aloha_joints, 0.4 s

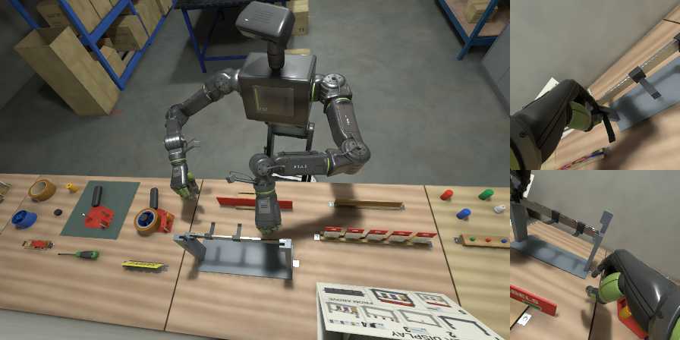R joints 27 57 -19 118 -120 58 -149, 505 -235 170, 19 36 -91, 95 17 27, 10, tips 15 29 124, 15 64 126, 6 43 74, -10 40 66, -22 39 60. L joints 88 21 -74 86 48 -99 64, 589 97 238, 0 15 -99, -98 -18 -2, 2, tips 15 -35 124, 16 -59 124, 7 -45 62, -10 -43 56, -22 -41 51. Torso joints 452. Base. Camera 854 229 1011, -50 -26 -83, -28 95 -13
[1.539, 0.361, -1.289, 1.507, 0.830, -1.732, 1.117, 0.02, 0.015, -0.035, 0.124, 0.016, -0.059, 0.124, 0.007, -0.045, 0.062, -0.010, -0.043, 0.056, -0.022, -0.041, 0.051, 0.475, 0.995, -0.336, 2.054, -2.099, 1.014, -2.596, 0.10, 0.015, 0.029, 0.124, 0.015, 0.064, 0.126, 0.006, 0.043, 0.074, -0.010, 0.040, 0.066, -0.022, 0.039, 0.060, 0.452, 0.000, 0.000, 0.000]

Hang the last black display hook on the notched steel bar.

[1.554, 0.297, -1.289, 1.361, 0.811, -1.674, 1.056, 0.00, 0.016, -0.046, 0.121, 0.017, -0.050, 0.121, 0.007, -0.045, 0.062, -0.010, -0.043, 0.055, -0.021, -0.041, 0.052, 0.475, 0.995, -0.335, 2.055, -2.099, 1.013, -2.596, 0.10, 0.015, 0.030, 0.125, 0.015, 0.064, 0.126, 0.006, 0.044, 0.075, -0.010, 0.040, 0.066, -0.021, 0.039, 0.060, 0.452, 0.000, 0.000, 0.000]
